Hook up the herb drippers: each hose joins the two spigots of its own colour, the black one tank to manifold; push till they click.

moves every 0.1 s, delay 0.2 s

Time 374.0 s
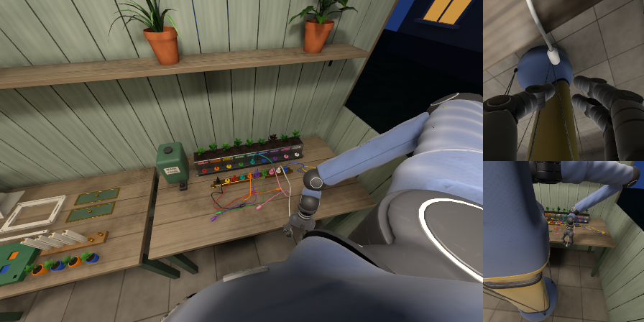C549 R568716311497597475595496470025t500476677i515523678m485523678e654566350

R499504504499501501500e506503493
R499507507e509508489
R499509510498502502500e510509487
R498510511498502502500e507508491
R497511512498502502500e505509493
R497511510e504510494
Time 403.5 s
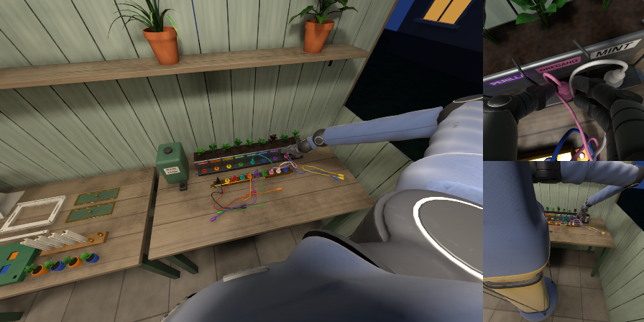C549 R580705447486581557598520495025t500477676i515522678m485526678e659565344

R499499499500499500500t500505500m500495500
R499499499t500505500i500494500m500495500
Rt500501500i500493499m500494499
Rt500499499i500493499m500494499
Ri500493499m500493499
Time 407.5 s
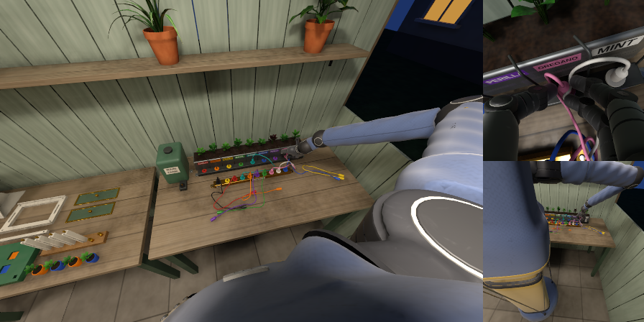C549 R580707447486582556598520495019t500478676i515521678m485518677e658566344

R500497499t500497501i500503500m500503500
R500496499i500501500m500499500
Ri500499501
Ri500499500
Rt500501500
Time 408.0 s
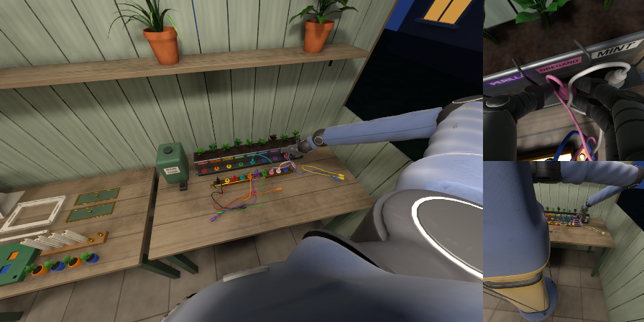C549 R580706448486581556598520496028t500474677i515524678m485524678e659565344

Ri500499500
hold
R500494495
R501487491
R503477484
R504466477
R505459474499500501500
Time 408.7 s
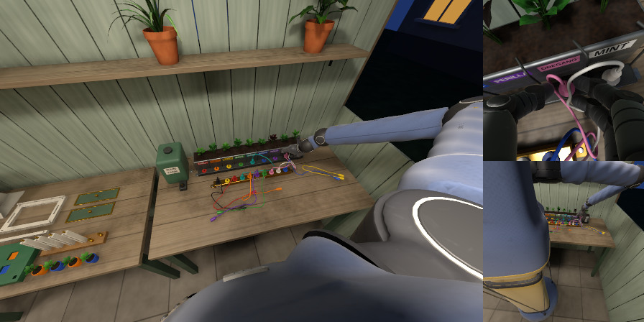C549 R581701444486581556598520496026t500475677i515523678m485523678e663563339

R504456473499501502500
R498461473497502503500
R488471472495502505500
R473482468491504509500
R459491462487507514500
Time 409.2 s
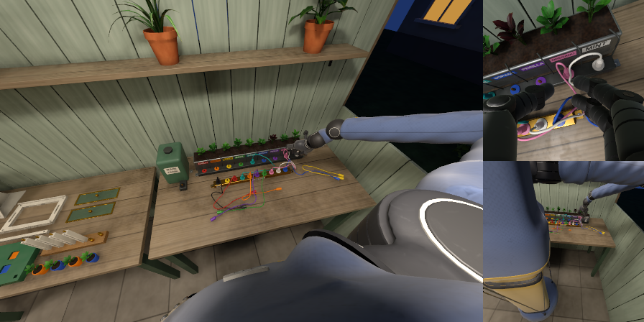C549 R581681430483583554597524492026t500475677i515523678m485523678e673558324

R447499457482510517500
R439504455478512518500e487500524
R435508454475513518500e483500530
R434508453474513517500e479502532
R435509453473513516500e477505532
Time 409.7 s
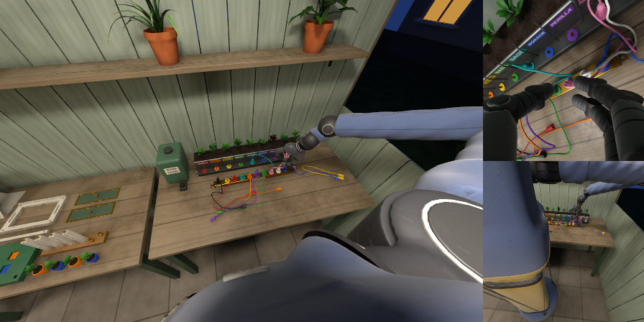C549 R552681406465589529581544462026t500475677i515523678m485523678e668558332

R436509454473513514500e474509533
R437509454472512512500e472509534
R437509454471511510500
R437509455471511509500
R439510456471511507500
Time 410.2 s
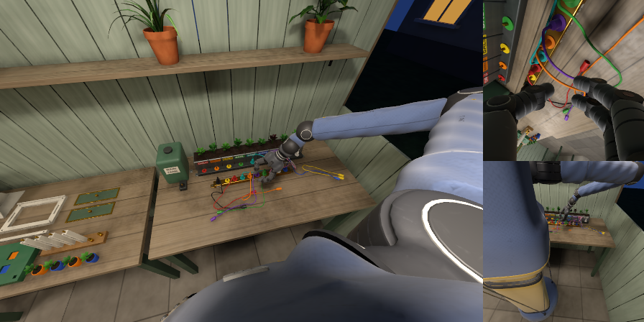C549 R517686380447585494558531424026t500475677i515523678m485523678e653562351

R440509456471510505500e461523532
R440509457471508504500e457524532
R441511458472507502500
R443514458474506501500
R448517462479505501500
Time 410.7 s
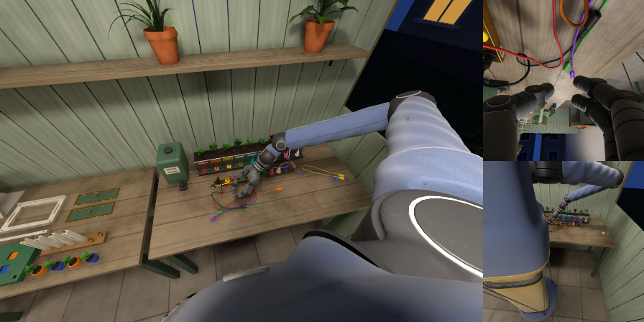C549 R486691356438568462542488410026t500475677i515523678m485523678e631576368

R455521466486503500500e462534514
R464524472492502500500e466528511
R473524479
R482520485499501501500
R489514491
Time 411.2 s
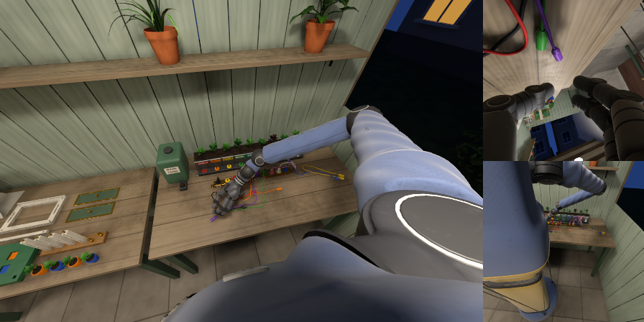C549 R464703339436558450537467413026t500475677i515523678m485523678e612592375

R494508494500500500500
hold
hold
R500500499
R500503499
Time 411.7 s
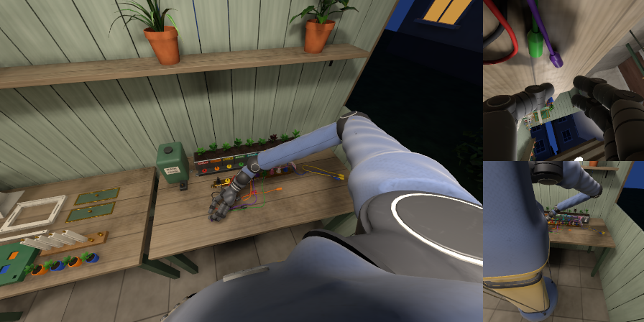C549 R461707337435557450537466414026t500475677i515523678m485523678e608596375

R500507499500499500500
R500513498500498500500
R500518498500497500500
R500518498
R500515499501499500500t500501500i500499500
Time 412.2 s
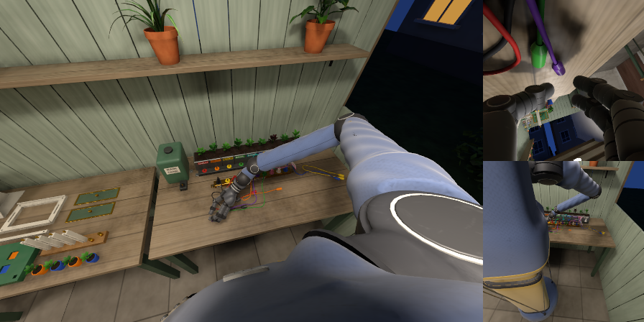C549 R461713337437557448540466415026t500475677i515523678m485523678e606599376

R500511499t500505498i500497499m500497499
R500507499t500501500i500499500m500499500
R501506497t500506498i500494498m500494498
Rt500514495i500487496m500487496e497499502
R502504496499500498500t500523489i500479492m500479492
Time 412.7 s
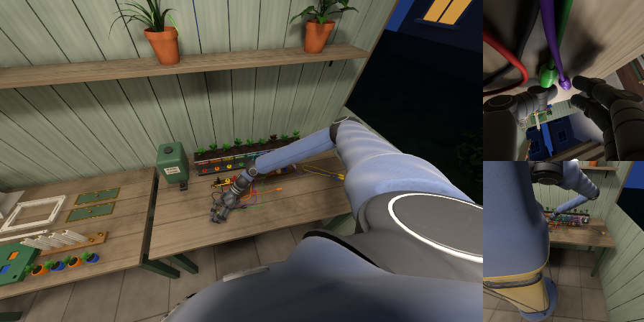C549 R461718338436557448541468415018t500481675i515521678m485521678e604602375

Rt500522489i500479492m500481492
Rt500518492i500478492m500486495
Ri500476491m500493498
Ri500475490
Rt500517492i500474490m500493497
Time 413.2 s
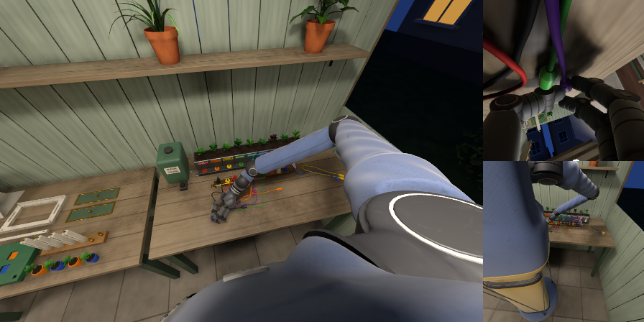C549 R461718337437557447540466415000t500491672i515519677m485503672e603601376

hold
Rt500518491i500474489m500493497
R502503498
hold
R503503498i500473489m500492497
hold
R503503499
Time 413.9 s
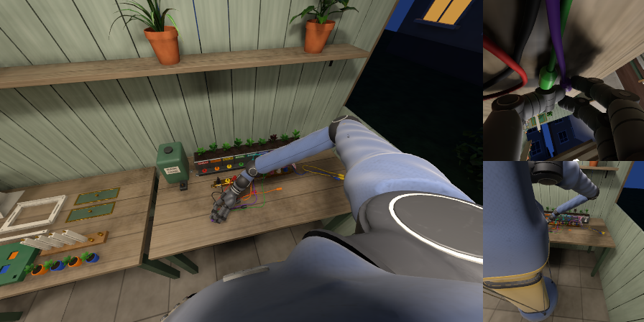C549 R461718338437557447540466415000t500491672i515518677m485502672e604601376

Rt500519491i500472488m500492496
R503502499
R502499498
R501496498t500519490i500470487m500491496
R500491498
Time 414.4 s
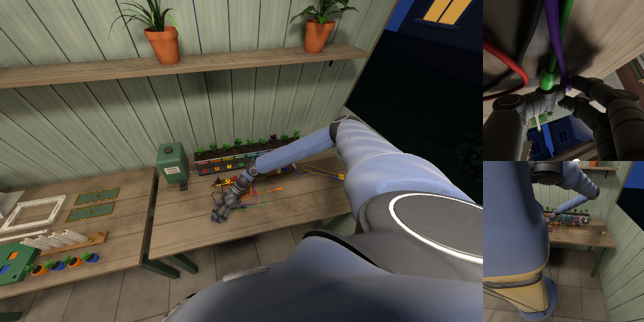C549 R462718338437557447540466415000t500491673i515518678m485502673e604601376

R499488498t500515492i500474489m500495497
R500489498t500510495i500478491m500499499
R500493499t500505498i500483494m500503501
R499496499
hold
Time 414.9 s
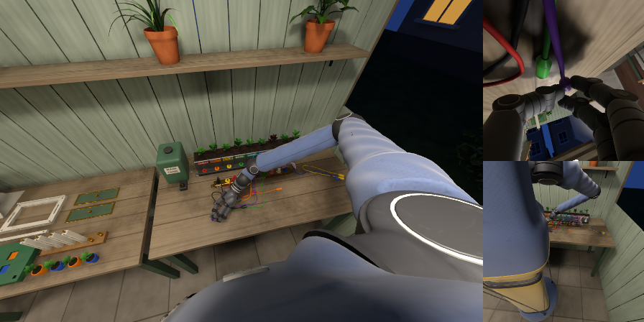C549 R462714338437558448540467415000t500490674i515518678m485503673e606598376

hold
hold
R505494501
R512487505
R522481510502500500500
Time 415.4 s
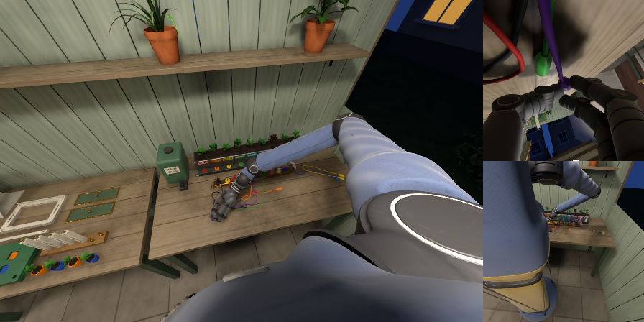C549 R463713338437558447540466415000t500489675i515517678m485504674e607598376

R532478515505499500500
R542478521510498501500e539467489
R550480525516496501500t500511495i500482493m500498499e543463485
R553482525521495500500t500510496i500483493m500499500e546465479
R555484526524494499500t500513495i500481492m500497499e547468474
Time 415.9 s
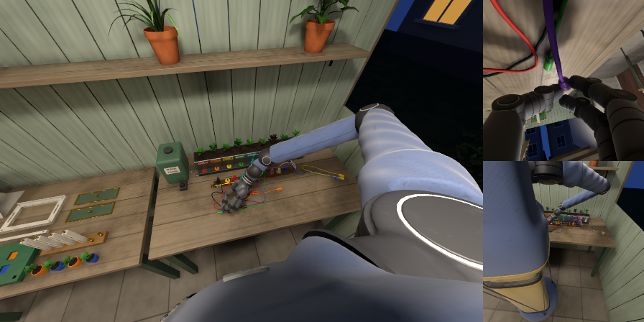C549 R483702348438564456543481412000t500489675i515517678m485504674e625583370

R556485526526492498500t500515493i500478491m500495498e545470471
R555485526526492497500t500518491i500476489m500493496e545471467
R557485527526491496500t500520490i500473488m500491496
R558485528526490494500t500522488i500471486m500490495
R559484528526490492500
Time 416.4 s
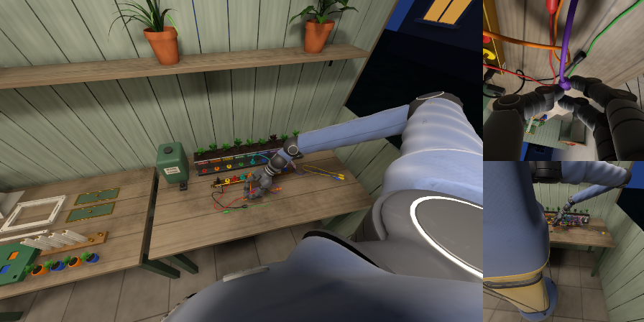C549 R514695365444581484555522419000t500490674i515517678m485502673e651567353

R559484529526490491500t500523488i500470486m500490495
R560484530526489490500
R561485530525488488500
R556486532524489487500
R549488536522490486500
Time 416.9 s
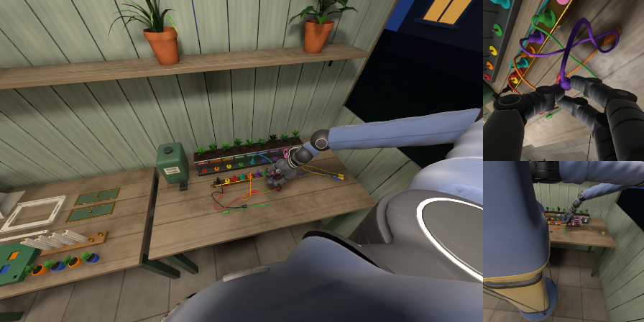C549 R547687383458589516574544450000t500491674i515517679m485501673e671560328

R537492543520490486500
R523495550519491486500
R508498556519491484500
R497501561518491483500e476504539
R489506561516493485500e472504545
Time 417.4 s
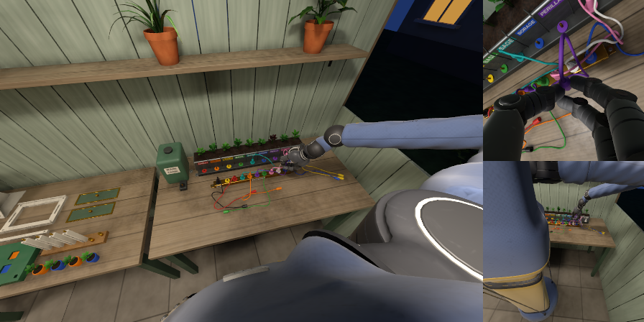C549 R565684409475587543592536481000t500491674i515517679m485501673e672559325

R486510560513495487500e467507547
R487520548508497492500e467508542
R489526537505499496500t500524486i500472488e472510534
R493529524
R495529512
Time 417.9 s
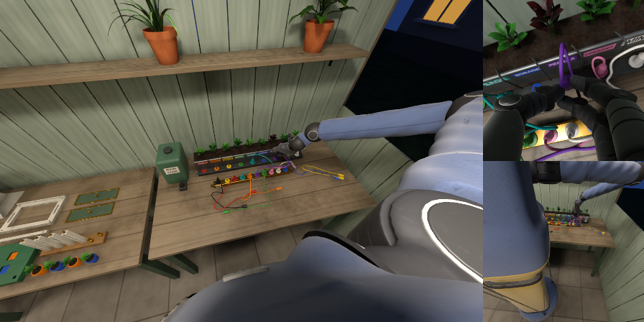C549 R560692437487581557598520495000t500491674i515517679m485501673e657562346

R497522505
R497514502
R499507500t500522488i500473488m500492496
Rt500516492i500477491m500496499
Rt500511495i500481493m500499500
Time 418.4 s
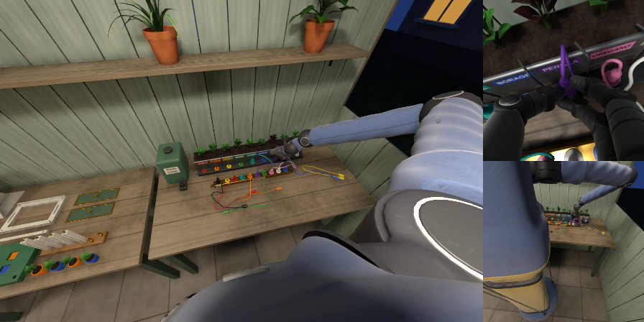C549 R559703441487580558598520495000t500491674i515518679m485501673e651566352

Rt500509496i500484494m500502501
Ri500483494m500501500
R499501498501498499500t500512494i500481493m500498499
R499504497502496498500t500513494m500497499
R500505497502496498500
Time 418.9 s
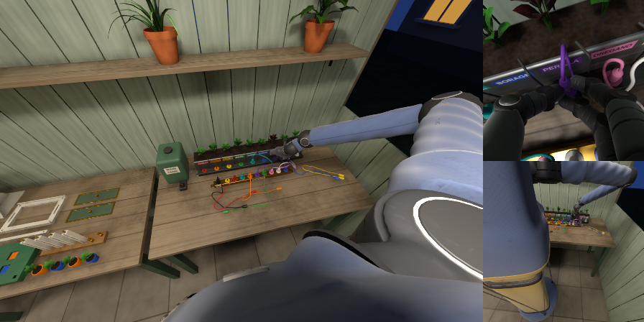C549 R559704441487580558598519496000t500491675i515518680m485503674e651567352

R500504498i500480492m500497499
R499504499
R499504499
R499504499
R499505499
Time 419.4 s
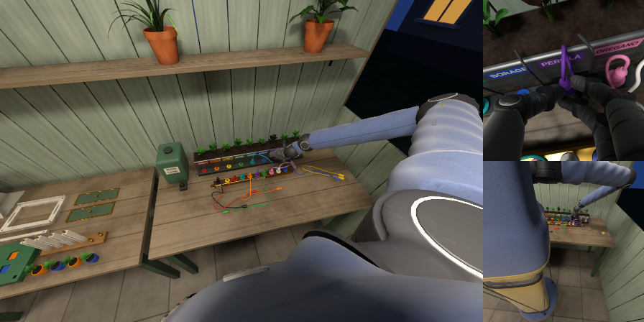C549 R559707441486579559598518500000t500491675i515518680m485502674e651568352

R499507499t500515493i500479492m500496498
R499509500t500519490i500476490m500493496
R499510500t500522488i500473488m500490495
R499513500t500525486i500470487m500488494
R500513500t500528483i500467485m500486492
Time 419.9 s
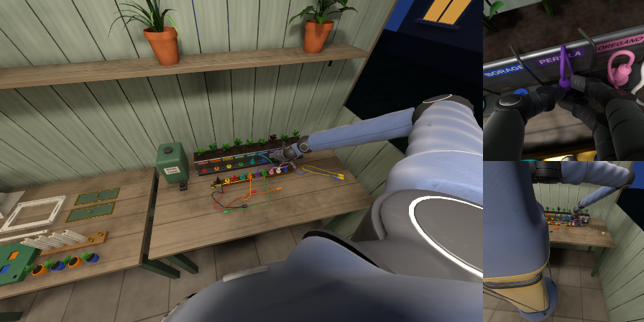C549 R559710442486579560598518499000t500492674i515518679m485501673e649570354

R499509500t500530481i500465483m500484491
R499510501499499500500
hold
hold
R500505499t500528482i500466484m500485492
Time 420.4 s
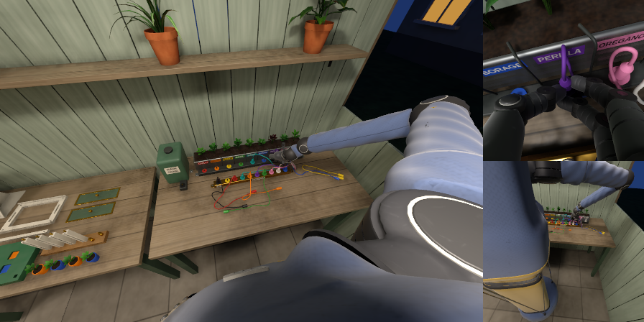C549 R559711443486578561598518500000t500493673i515518679m485500673e649571355

R500501498t500517490i500475490m500495497
R499499498t500497499i500493496m500512503
R499498498t500484503i500504499m500522505
Rt500482503i500506499m500521505
Rt500482504i500506500m500519505
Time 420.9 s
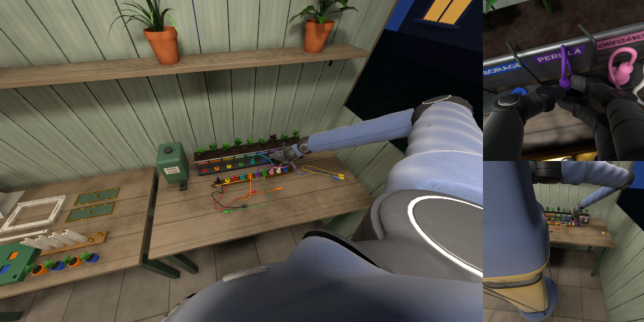C549 R559710441486579560598517500002t500489673i515519678m485506673e650570353

R500498499t500493501m500519505
R501497499t500499500i500501500m500518505e498498502
R502493495t500502500i500499500m500516505
R502486490t500502500m500511503
R504474482
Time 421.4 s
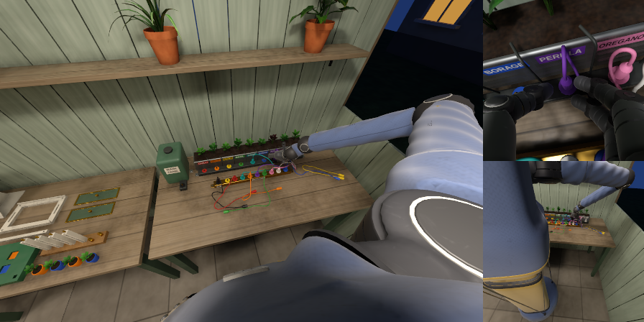C549 R559709440486579559598518500030t500474676i515524678m485528679e651568353

R504462476m500501500
R505454474499501502500m500497500
R504452475498503505500m500495499
R499458475495505509500m500493499
R491466475492507513500m500494498
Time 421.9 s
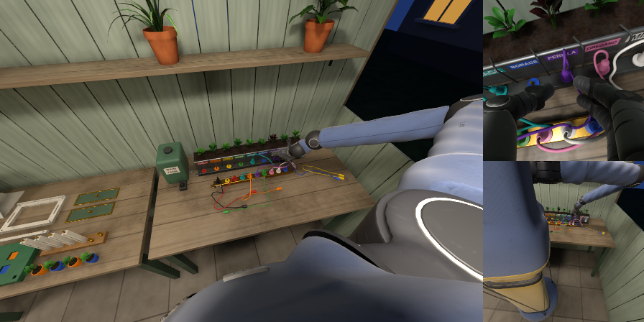C549 R562689428484579559598521498029t500475676i515523678m485530680e663562339

R478478470488511518500m500495499
R466488463484515523500
R455499456479518527500e499498502
R447507451474520530500
R444510450470521529500
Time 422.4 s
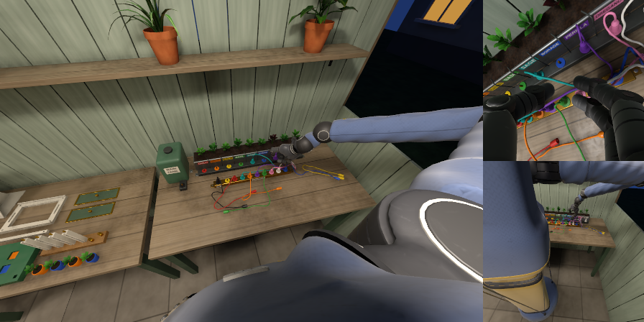C549 R548680410466583543580550467026t500475676i515523678m485523678e668559333

R443512449467521527500
R442513449465521524500
R442514449463520522500e479514525
R442513450461519519500e475516528
R443514450460518516500e471522529
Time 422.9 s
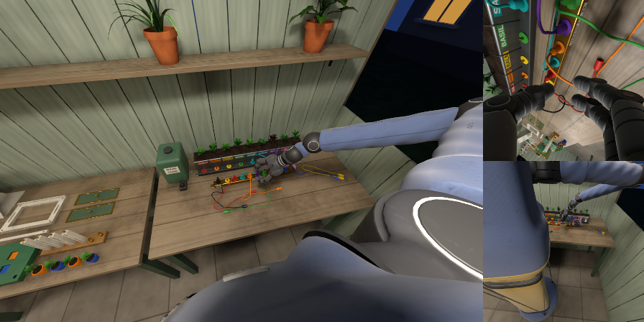C549 R516686382438577512531538413026t500475676i515523678m485523678e660565343

R446516452461515513500e470526528
R450518455463513510500e468530526
R456522461471509506500e468532523
R462525466480505504500e470532519
R471525473489503502500e474528514
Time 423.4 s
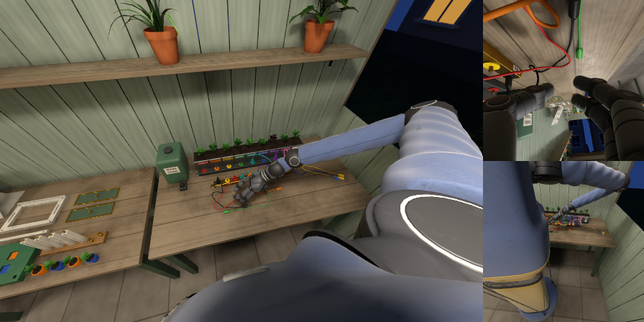C549 R489696356423561483503476403026t500475676i515523678m485523678e643579358

R480522480e480522509
R487518487e488516505
R492511491500500501500e491511503
R496505495
R498501498
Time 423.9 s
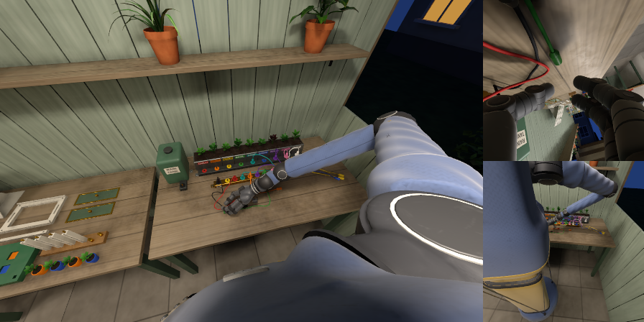C549 R479706347421558478501466406026t500475676i515523678m485523678e633589363

hold
hold
R500502499
R501507499
R501513498
R502518497
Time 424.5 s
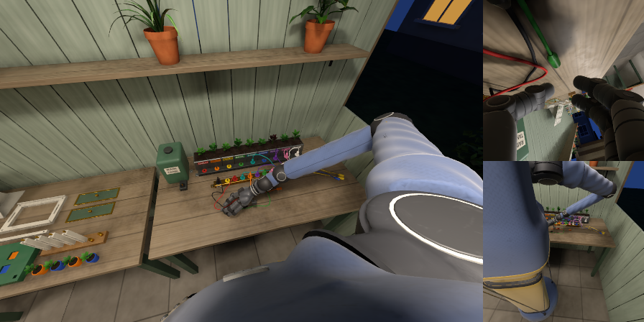C549 R478708347421557478501466406026t500475676i515523678m485523678e632591363

R501519497
R500516499
R500510499t500504499i500497499m500496499
R500507498t500503500i500497500m500496500
R500505498500500499500t500503501i500495500m500495500
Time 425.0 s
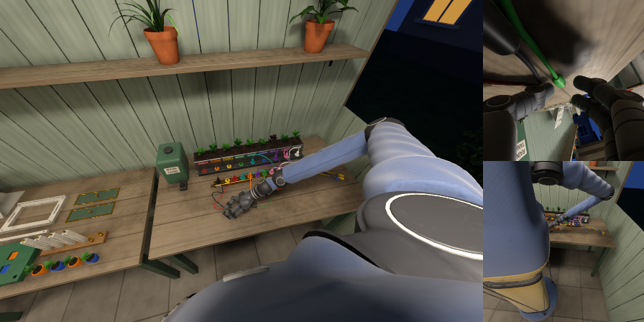C549 R479717346421557478501466406024t500477676i515523678m485523678e630596363

R500504498m500496501
R500504499t500501502i500495500m500495500
R500503498t500502502i500495500m500495500
Rt500502501i500495500m500494499
R499503497t500503501i500494500m500495500
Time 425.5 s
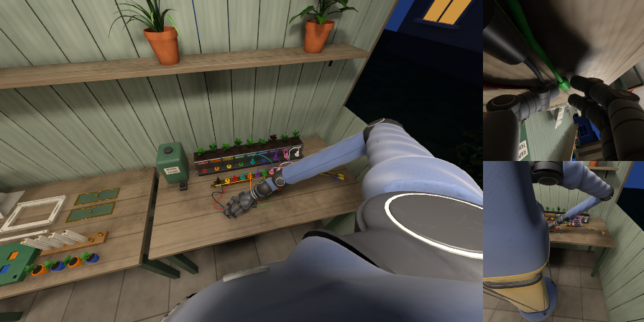C549 R479718348421557479501467406011t500484675i515519678m485516678e630596363

R500503498t500498501i500499500m500495500
Rm500495500
R500503498t500497500i500499499m500495500
R501503498t500506498i500492498m500496498
Rt500517493i500484494m500489494
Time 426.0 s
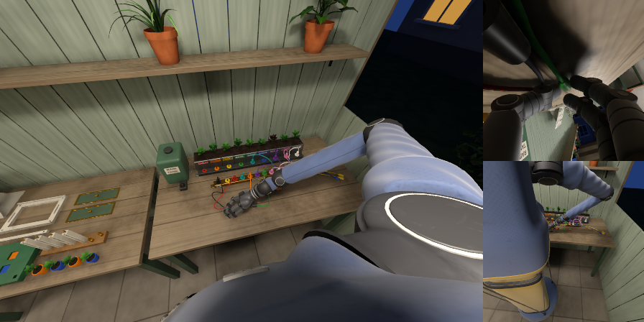C549 R479718348421557478501466406005t500486676i515518679m485509678e629596364

R502503498t500527487i500475490m500482490
Rt500525486i500473488m500483491
R503502498i500471488
R503500498i500471487
R502497498i500470487
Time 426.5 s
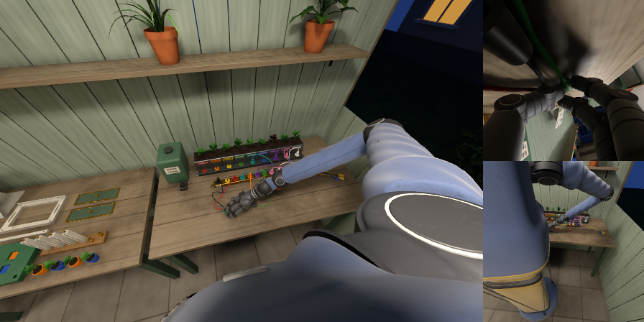C549 R479718348421557478501466406000t500491674i515519679m485501674e630596363

R501493498t500522488
R500489498t500520489i500472488m500489494e503492501
R499488498t500515492i500476490m500493496
R499490499t500510496i500481493m500497499
R499494499t500507497i500483494m500499500
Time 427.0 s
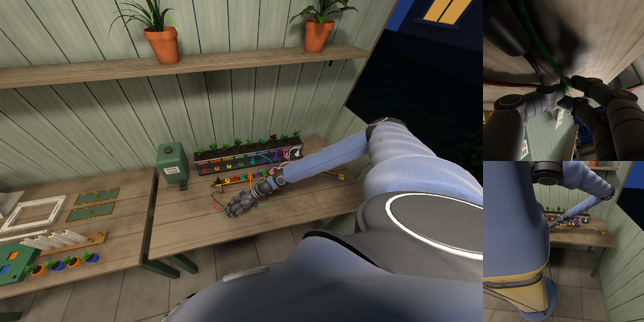C549 R480715347421558479501466406000t500491674i515518679m485501674e631593363

hold
Rt500509496
hold
hold
R503493503
